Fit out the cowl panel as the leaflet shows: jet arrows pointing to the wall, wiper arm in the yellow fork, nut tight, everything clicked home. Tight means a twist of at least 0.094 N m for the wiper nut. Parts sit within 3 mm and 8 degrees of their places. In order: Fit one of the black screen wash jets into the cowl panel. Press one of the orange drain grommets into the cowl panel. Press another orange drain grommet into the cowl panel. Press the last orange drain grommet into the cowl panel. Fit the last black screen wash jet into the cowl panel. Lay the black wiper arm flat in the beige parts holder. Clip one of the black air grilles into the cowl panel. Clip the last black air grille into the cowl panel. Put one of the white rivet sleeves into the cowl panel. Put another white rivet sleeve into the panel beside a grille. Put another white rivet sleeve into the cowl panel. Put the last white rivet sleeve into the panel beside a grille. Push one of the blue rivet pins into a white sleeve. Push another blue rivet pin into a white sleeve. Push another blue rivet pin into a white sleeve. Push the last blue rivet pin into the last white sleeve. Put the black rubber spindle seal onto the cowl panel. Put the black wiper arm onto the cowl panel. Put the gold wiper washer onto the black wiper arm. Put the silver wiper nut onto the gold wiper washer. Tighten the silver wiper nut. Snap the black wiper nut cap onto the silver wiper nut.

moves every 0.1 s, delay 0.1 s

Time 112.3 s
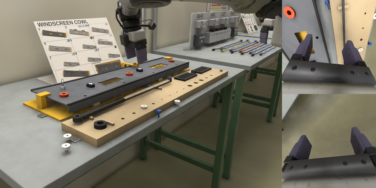C520 R665549584500600500593500538094e745517573 L497555497517598512556500417071e505491414

L503512492506471495500
L502513492506471495500
L502512493507471496500
L502512493507470497500
L502512493508470498500
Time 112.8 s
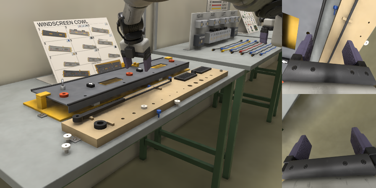C520 R665549585500600500593500538094e745517573 L498562493515594531590500457071e509485406

L501511493508471498500
L500510494508472499500e506494491
L499509494508472500500e506499490
L499508495508472501500e506507489
L499508495507471501500e506513487
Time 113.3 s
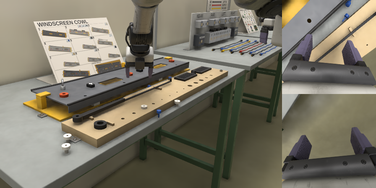C520 R665549585500600500593500538094e745517573 L499568489493587548599500514071e513483399

L499507495507471502500e506518487
L498506495507470503500e504519492
L497504497507473504500e501516497
L497504498506477504500
L498502499503486502500
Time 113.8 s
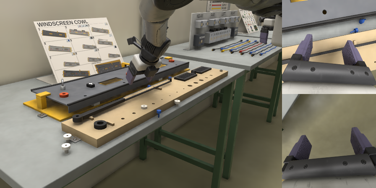C520 R665549584500600500593500538094e745517573 L498571487467581549583500556071e514490396

L499501499501494501500
hold
hold
L496500488499500499500
L490501475498499498500
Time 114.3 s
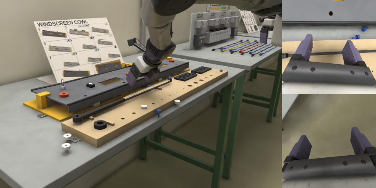C520 R665549585500600500593500538094e745517573 L497572487459579546575500566071e515491395

L485501462498498498500
L482501456498498498500
L481500452497498497500
L481500451497498497500
L480500450497497497500
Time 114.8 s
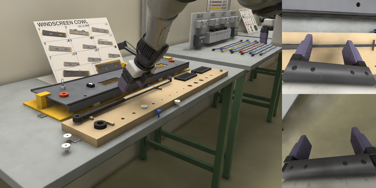C520 R665549584500600500593500538094e745517573 L490572468461582542573500569071e523483386

L480501451497497498500
L481501452497498498500
L483501456498498498500
L486500464498498498500
L490500473498498498500
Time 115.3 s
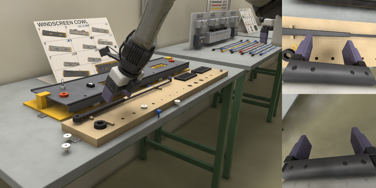C520 R665549584500600500593500538094e745517573 L479572441463586536570500572071e528467386

L494500485
hold
hold
hold
hold
L508500512499505499500
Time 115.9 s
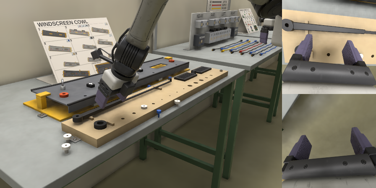C520 R665549585500600500593500538094e745517573 L477572436464587534569500573071e527465388

L518500525497510498500
L526500537496515497500
L530499543496517496500
L533499546495518496500
L534499547495518496500
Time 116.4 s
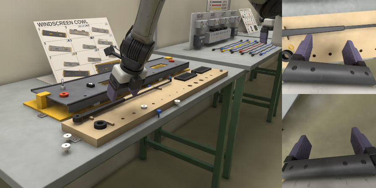C520 R665549584500600500593500538094e745517573 L487572449474590536581500558071e522462396

L534499547494518497500
L534499546494518497500
L534499546494518497500e482507529
L533499546494518498500e483514525
L533499547494518499500
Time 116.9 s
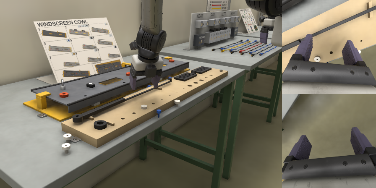C520 R665549585500600500593500538094e745517573 L505572473490594532596500529071e512461413

L533499547494518499500
L533499547495518499500
L532499546495517499500
L529499541495516500500
L526498537495514501500e497600508
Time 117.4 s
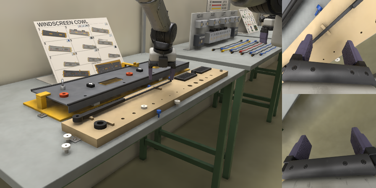C520 R665549585500600500593500538094e745517573 L522571497501597522600500497071e503482421

L525499537495514501500e504601522
L528499541495515501500
L530499544494517502500
L531498546494518503500
L532499546494518503500
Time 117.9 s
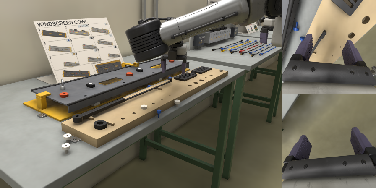C520 R665549584500600500593500538094e745517573 L536570518504599512595500469071e505530436

L531499545494517503500e516526569
L528501540495517503500e510507561
L521503532496515503500e505495547
L513505520497511503500e503493531
L506503509e502496514
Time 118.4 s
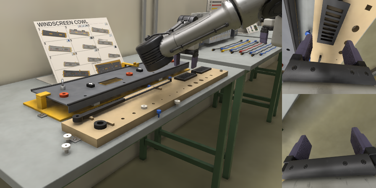C520 R665549585500600500593500537094e745517573 L551571539501600501581500442071e512541469

hold
hold
hold
L500509500
L500518500
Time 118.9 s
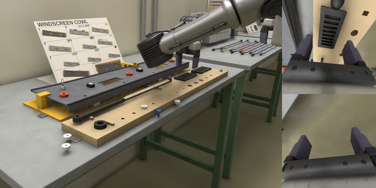C520 R665549584500600500593500538094e745517573 L553571542500600500579500438071e512540473

L500523499
L500523499500501500500
L500520499
L500515500
L500508500
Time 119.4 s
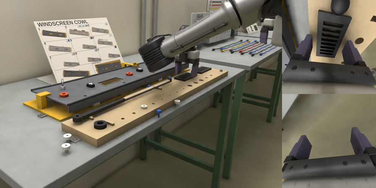C520 R665549584500600500593500538094e745517573 L553582541500600500578500438071e514544470

hold
hold
L500500500500500500460
L500500500500500500460
L500500500500500500460
hold
